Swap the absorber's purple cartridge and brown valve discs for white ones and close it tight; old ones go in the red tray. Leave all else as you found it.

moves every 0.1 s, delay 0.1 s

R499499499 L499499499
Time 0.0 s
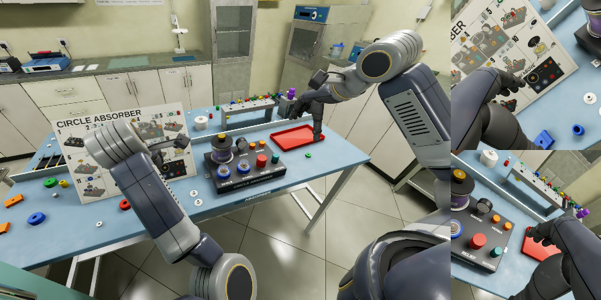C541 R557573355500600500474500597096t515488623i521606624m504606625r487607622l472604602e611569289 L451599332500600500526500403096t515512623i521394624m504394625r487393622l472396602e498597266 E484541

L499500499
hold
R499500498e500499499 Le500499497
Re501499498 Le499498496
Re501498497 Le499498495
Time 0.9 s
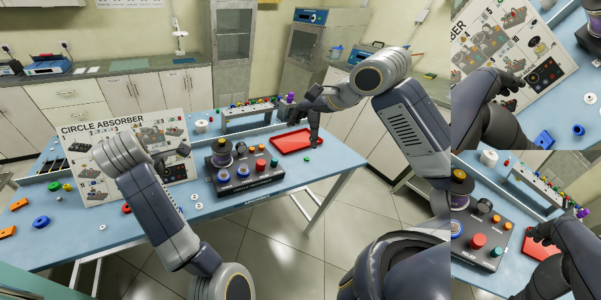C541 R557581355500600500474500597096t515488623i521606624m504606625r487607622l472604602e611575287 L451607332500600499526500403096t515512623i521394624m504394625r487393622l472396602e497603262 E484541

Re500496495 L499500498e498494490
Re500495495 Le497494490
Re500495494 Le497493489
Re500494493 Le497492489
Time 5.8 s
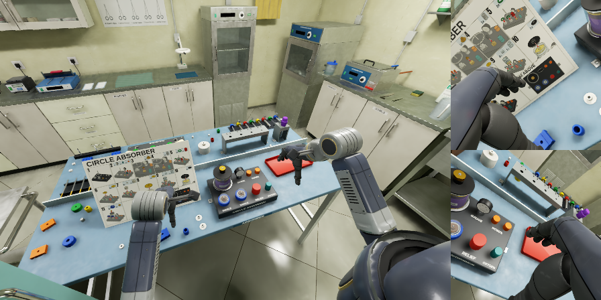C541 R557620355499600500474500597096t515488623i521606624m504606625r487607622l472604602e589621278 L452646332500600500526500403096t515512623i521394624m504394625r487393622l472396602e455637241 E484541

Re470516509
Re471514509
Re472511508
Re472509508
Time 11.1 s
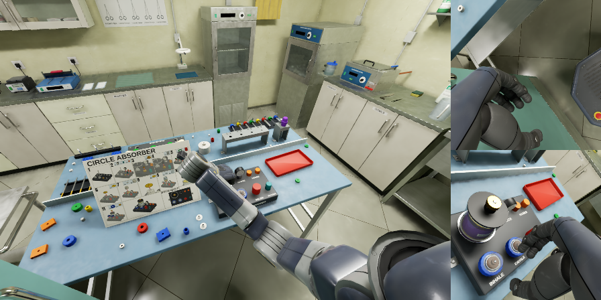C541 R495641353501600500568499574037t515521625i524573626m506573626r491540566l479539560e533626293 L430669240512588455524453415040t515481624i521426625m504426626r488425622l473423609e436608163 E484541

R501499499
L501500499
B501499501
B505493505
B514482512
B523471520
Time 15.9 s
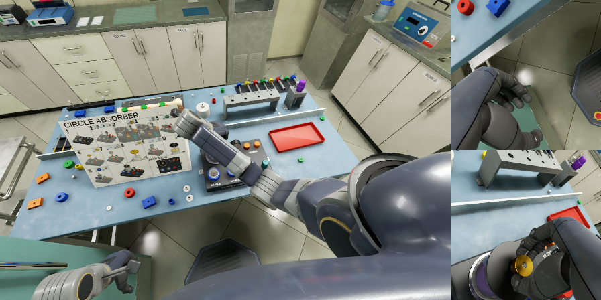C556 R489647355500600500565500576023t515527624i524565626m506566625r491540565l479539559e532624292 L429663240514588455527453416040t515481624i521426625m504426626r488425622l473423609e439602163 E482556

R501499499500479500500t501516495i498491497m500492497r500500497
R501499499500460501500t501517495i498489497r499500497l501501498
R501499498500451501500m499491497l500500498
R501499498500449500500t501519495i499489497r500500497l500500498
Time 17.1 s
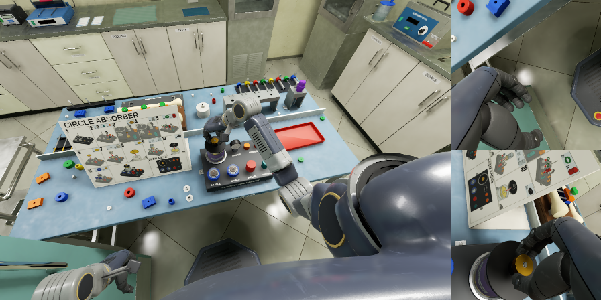C556 R489647355501600500403500525022t515529624i525564625m506566625r490542556l478542551e554625292 L429663240514588455527453416040t515481624i521426625m504426626r488425622l473423609e439602164 E482556

R500499499500449500500
R500499499500449500500
R500499499500449500500
R500499499500452500500t502517495i498490497m499492497
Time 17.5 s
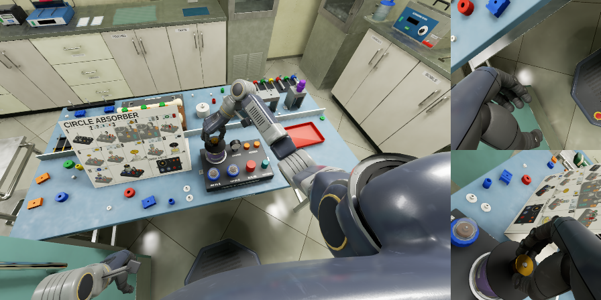C556 R489647355500600500413500451022t515529624i525564625m506566625r490543555l478542551e551612309 L429663240514588455527453416040t515481624i521426625m504426626r488425622l473423609e439602163 E482556

R500498499500469500500t501506499i499497499m500497499
R500498498500488500500t500499500i500501500m500501500
R501499498500496500500t499498500i500502500m501502500
R501499498500501500500t499498500i500503500m500504500
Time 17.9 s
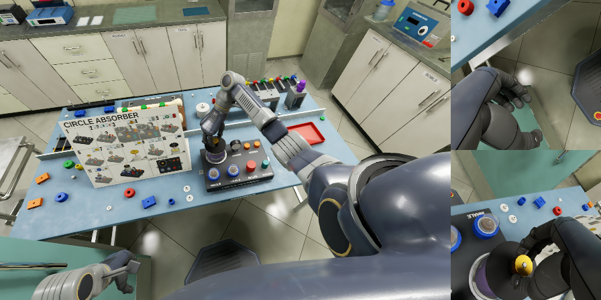C556 R490646354500600500430500428026t515526625i525566626m506567625r490543555l478542551e547606315 L429663239514588455527453416040t515481624i521426625m504426626r488425622l473423609e439602163 E482556

R500500499500520500500t500497500i500504500m500504500
R500500499500541500500t500495500i500506500m500505500r500498504l501498502e520527473
R502500499500550500500i499504500m500502500l500499503
R501499498500551500500t500498500m500501500r500498507l501498506
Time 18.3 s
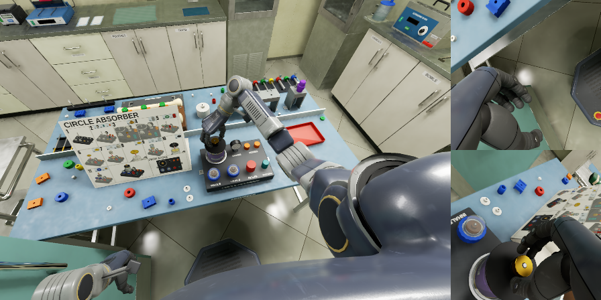C556 R490647354500600500405500470036t515521625i525572626m506572625r490541559l478540553e553616305 L429663239514588455527453416040t515481624i521426625m504426626r488425622l473423609e439602163 E482556

R500499498500552500500r500500504
R500499499501552500500r500500502l500500502
R500500499501552500500r500500502l500500502
R499500499500551500500
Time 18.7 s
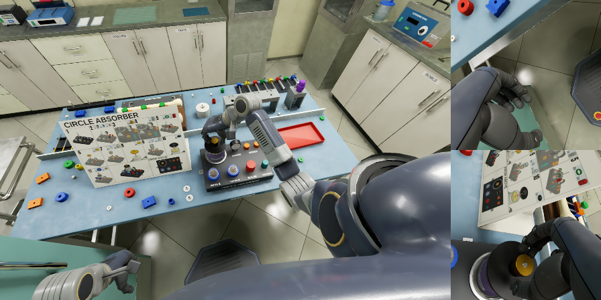C556 R490647354500600500411500546037t515521625i524572626m506572625r490541563l478540557e553627287 L429663240514588455527453416040t515481624i521426625m504426626r488425622l473423609e439602164 E482556

R499499499500551500500r500500502
R500499499500551500500r500500502l501500501
R500500499500552500500
R499500499500552500500r500499501
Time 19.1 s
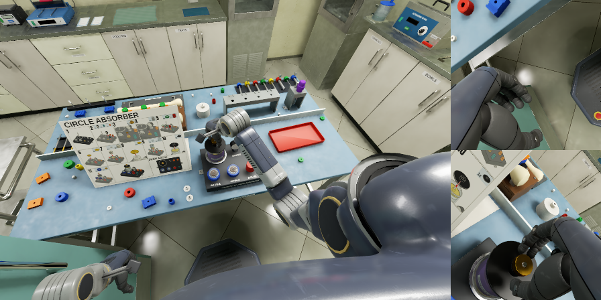C556 R489646354499600500468500595037t515521625i524572626m506572625r490541565l479539559e547630280 L429663240514588455527453416040t515481624i521426625m504426626r488425622l473423609e439602164 E482556

R499500499500551499500
R500500500500551499500e476489527
R500500500500552499500
R500499500500550499500
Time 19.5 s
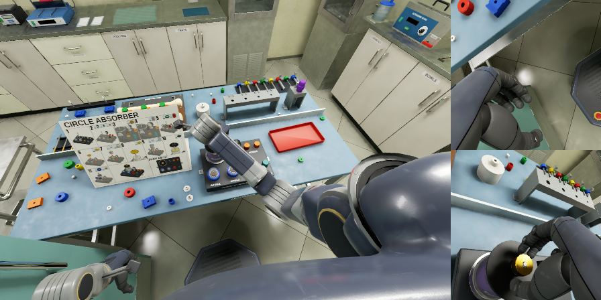C556 R489646355500600500544500590037t515521625i524572626m506572625r490540566l479539559e538626289 L429663240514588455527453416040t515481624i521426625m504426626r488425622l473423609e439602164 E482556

R500498499500538500500
R500499498500526500500
R501500499500520500500
R501499500500519500500e476493498
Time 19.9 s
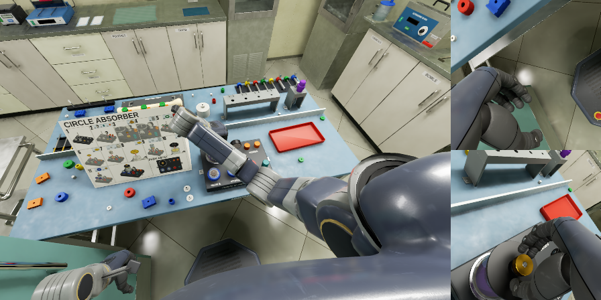C556 R489646354500600501579500561037t515521625i524572626m506572625r490540566l479539559e528621295 L429663240514588455527453416040t515481624i521426625m504426626r488425622l473423609e439602163 E482556

R501498500500519500500t500502500i500498500m500499500e466496486
R500500498499513500500t500506500i500494500m500495500e472498485
R500501498499504500500
R501500499500499500500t500505500i500494500m500495500
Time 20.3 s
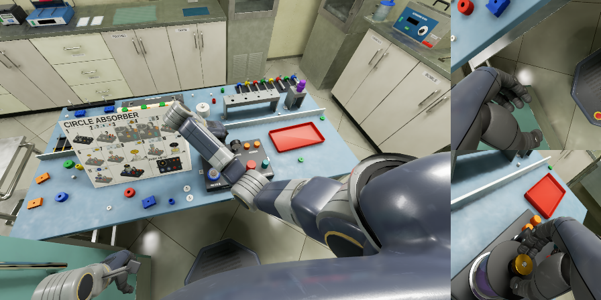C556 R489646354500600500589500545029t515525625i524569626m506569625r490540566l479539559e518620291 L429663240514588455527453416040t515481624i521426625m504426626r488425622l473423609e439602163 E482556

R502500500500497500500t500505500i499499500m500500499
R502500500500485500500t500505500m500501500
R501500499500466500500t500505498i499495498m500497499
R501500498500453500500t501514495i499490497m500492498r500501498l500500498
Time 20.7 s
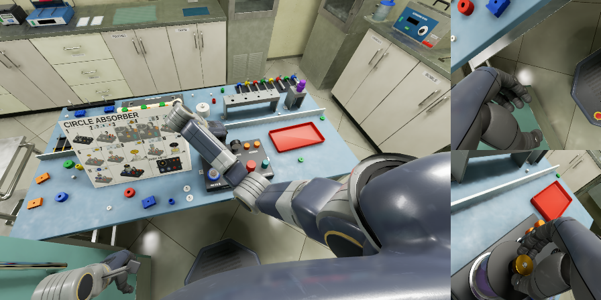C556 R489646355500600500575500566025t515528625i523567626m506569625r490540566l479539559e523624287 L429663240514588455527453416040t515481624i521426625m504426626r488425622l473423609e439602163 E482556

R502499498500449500500t502522492i499487496m499488496r500500497
R502499499501449500500t502523492i498487497m499488496r500500497l501500497
R501499499501449501500r500500497
R501499499500450501500r500500497l501501498
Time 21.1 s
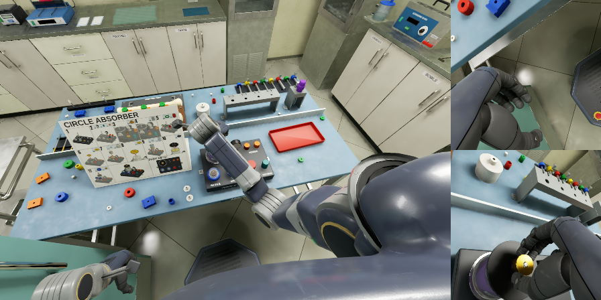C556 R489646354500600500508500600022t516529624i523565626m505566625r490540562l479539556e536630278 L429663240514588455527453416040t515481624i521426625m504426626r488425622l473423609e439602163 E482556

R501499499500450500500t501522492r500500497l500500498
R501499499500449500500r500500497l500500498
R501499500500449501500
R501499500500449501500t500522492r500501497l500501498
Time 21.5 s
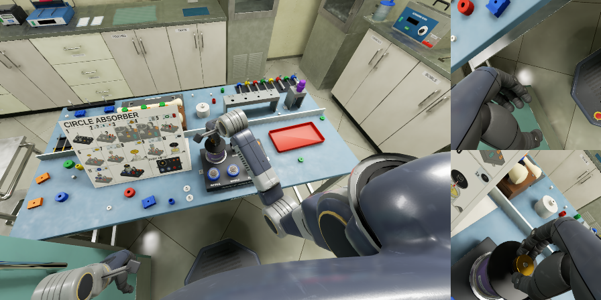C556 R489646354501600499437501578022t516529624i523565626m505566625r490540559l479540554e541631277 L429663240514588455527453416040t515481624i521426625m504426626r488425622l473423609e439602164 E482556

R501499500500449500500
R501499500500449500500
R501499500500449501500r500501499l500501499
R500499500500449500500
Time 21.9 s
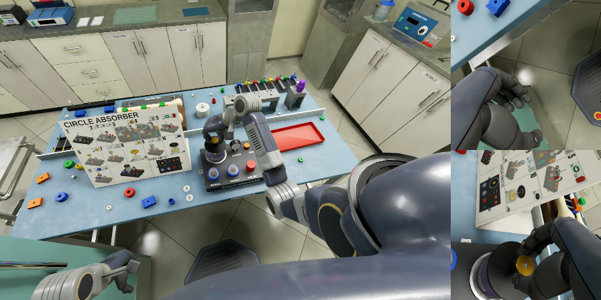C556 R489646354500600500401500513022t516529624i523565626m505566625r490541557l478541552e543626291 L429663240514588455527453416040t515481624i521426625m504426626r488425622l473423609e439602164 E482556

R500499500500449500500
R500499500500449500500r499501499
R500499500500449500500t500522493m500491497
R500498499500462500500t500511497i500495498m500496498r500501500
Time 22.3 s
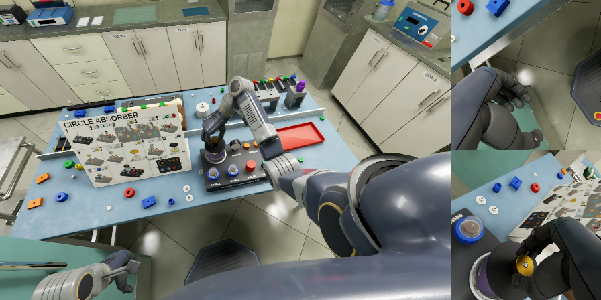C556 R489646355499600500419500441022t516529624i523565626m505566625r490542556l478541551e540614308 L429663240514588455527453416040t515481624i521426625m504426626r488425622l473423609e439602164 E482556

R499498499500481499500t500499500i499500500m500500499r501499500
Rt500498500i500502500m500501500
Rt499498500i500503500m500503500
Rt499497500i500503500m500504501
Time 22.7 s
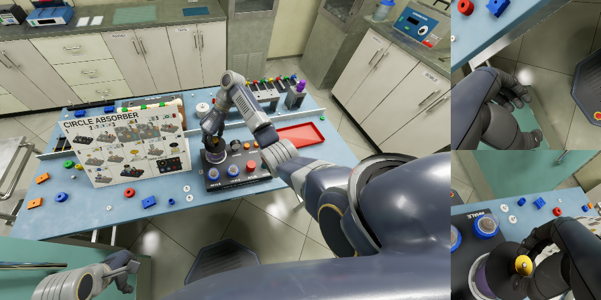C556 R489646354500600500430500429027t516526624i523567626m505567625r491541556l478541551e539610311 L429663240514588455527453416040t515481624i521426625m504426626r488425622l473423609e439602163 E482556

Rt499495500i500506500m500505500r500499502l500499502
Rr499501504l501497503
R501500499i500503500m501502500r499500505l501498505
R501500499500513500500r500499503l500500504
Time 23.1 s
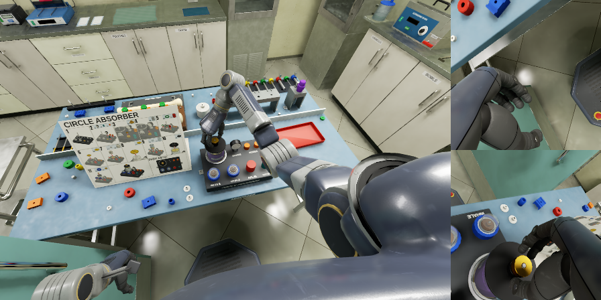C556 R489646354500600500430500429037t515521624i523573626m506572625r490541560l479539555e539610311 L429663240514588455527453416040t515481624i521426625m504426626r488425622l473423609e439602163 E482556

R501500498500534500500r500500502l500500503
R501500498500548500500r500500502
R501499499500552500500r500500502l500500502
R501499499500552500500r500500502
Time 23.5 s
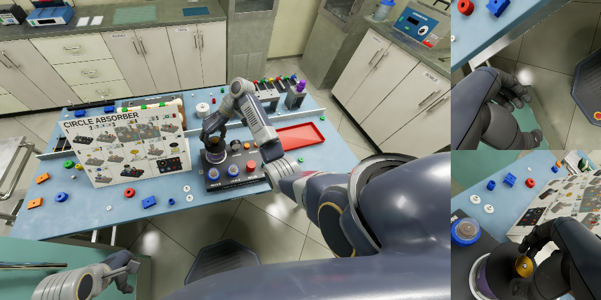C556 R489646354501600500401501483037t515521624i523573626m506572625r490541563l478539558e542622298 L429663240514588455527453416040t515481624i521426625m504426626r488425622l473423609e439602163 E482556

R500500499500551500500r500500502l501500502
R500500499500551500500r500500502l501500501
R500499499501551500500
R500499499501551500500
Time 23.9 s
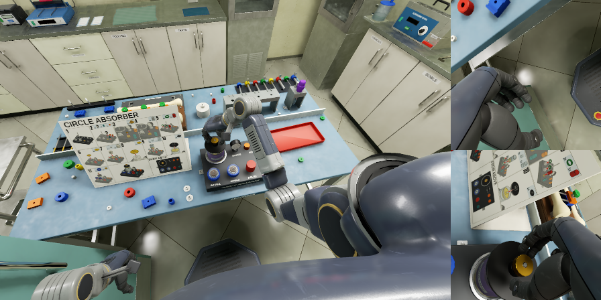C556 R490646354501600500418501557037t515521624i523573626m506572625r490541565l479539560e542630281 L429663240514588455527453416040t515481624i521426625m504426626r488425622l473423609e439602163 E482556

R499500499500551500500
R499500499500552500500
R499500499500552500500
R500500499500552500500
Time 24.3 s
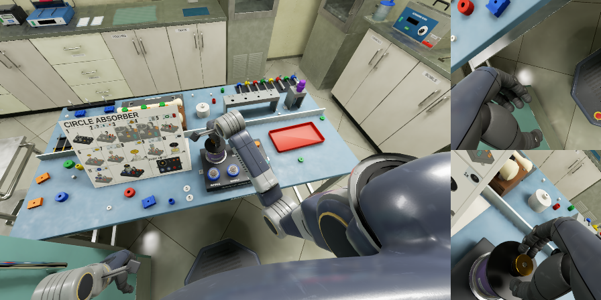C556 R489646354500600500481500598037t515521624i523573626m506572625r490541566l479539560e539631276 L429663240514588455527453416040t515481624i521426625m504426626r488425622l473423609e439602164 E482556

R500500500500552500500
R500500500500552499500
R500499500500552499500
R500499499500552500500
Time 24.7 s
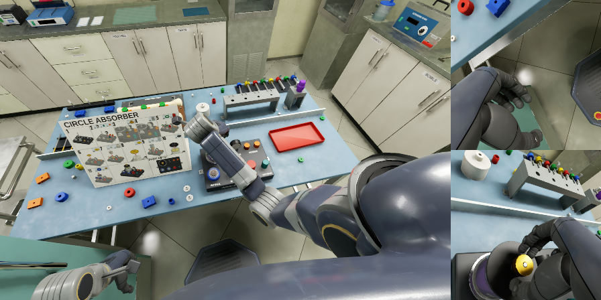C556 R489646355500600500556500583037t515521624i523573626m506572625r490541566l479539560e528627284 L429663240514588455527453416040t515481624i521426625m504426626r488425622l473423609e439602164 E482556

R501499499500551500500t500501500i500498500
R501499499499537500500t500505500i500494500m500495500
R500499499499516500500
R501500499500502500500t500504500i500494500m500495500
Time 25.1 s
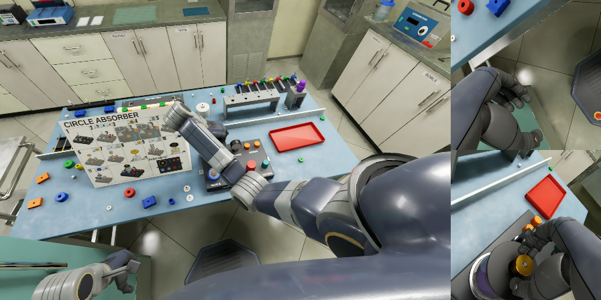C556 R489646355500600500590500543029t515524624i523568626m506569625r490541566l479539560e517620290 L429663240514588455527453416040t515481624i521426625m504426626r488425622l473423609e439602163 E482556

R502500499500497500500t500504500i500499500m500500501
R501500499500484500500t500504500m500501500
R501500499500465500500t499500500i500497500m500499500
R501499499500453500500t500505498i500493498m500495498r500500499l500500499
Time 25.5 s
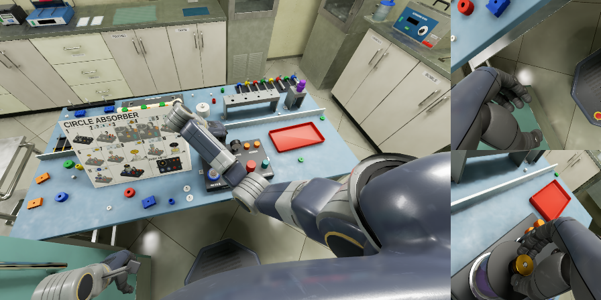C556 R489646355500600500576500565026t515527625i524567626m506569626r490541566l479539560e523624287 L429663240514588455527453416040t515481624i521426625m504426626r488425622l473423609e439602163 E482556

R502499499500450500500t500510497i499492498m500493498r500500497l500500497
R501499498500449500500t501514496i499492497m500493497l501500497
R501499498500449500500t501515496i499492498m500493498r500500497
R501499499500449500500t501515496i499491498r500500497l501501498
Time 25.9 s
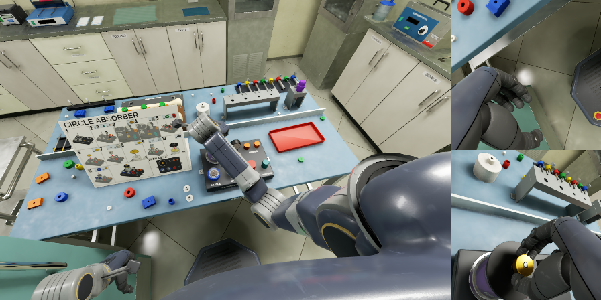C556 R489646354501600499510500600023t516528624i524565625m507567625r490541562l479539557e535630278 L429663240514588455527453416040t515481624i521426625m504426626r488425622l473423609e439602163 E482556

R501499499500449501500l500500498
R501499499500449501500m499492497r500500497l500500498
R501499499500449501500l500500498
R501499500500449501500r500501497l500501498
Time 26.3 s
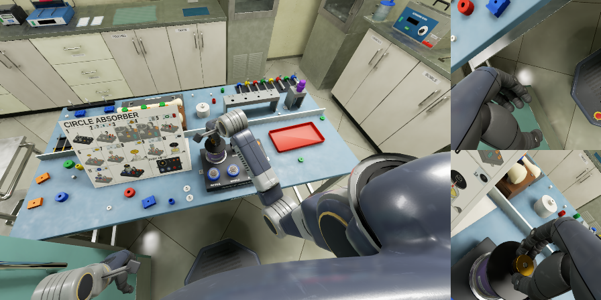C556 R489646354501600500438501579023t516528624i524565626m506567625r490540559l479540554e541631277 L429663240514588455527453416040t515481624i521426625m504426626r488425622l473423609e439602164 E482556

R501499500500449500500
R501499499500449500500
R501499499500449501500t500515496m500493498r499501499l500501498
R501499500500449501500
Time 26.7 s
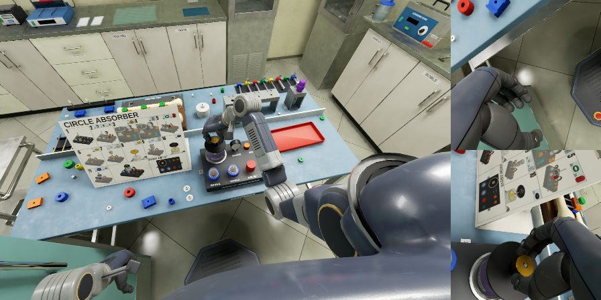C556 R489646354500600500401500514023t516528624i524565626m506566625r490542557l479541552e542626290 L429663240514588455527453416040t515481624i521426625m504426626r488425622l473423609e439602164 E482556

R501499500500449500500
R500499499500449500500r500501499
R500499499500449500500t500514496m500494498
R500498500500462500500t500507498i499496499m500497499
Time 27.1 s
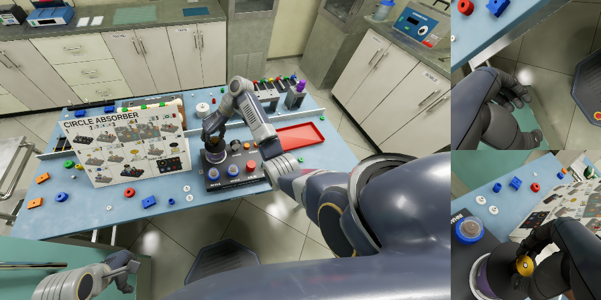C556 R489646354500600500419500441023t516528624i524564626m506566625r490543556l478541551e540614308 L429663240514588455527453416040t515481624i521426625m504426626r488425622l473423609e439602163 E482556

R500498500500482500500t501500500i500501500m500501500r500499501
R500499499500494500500t500498500i500502500m500502500
R500499499501497500500t499497500i500502500m500503500
R500499499501512500500t499497500i500503500m500504500
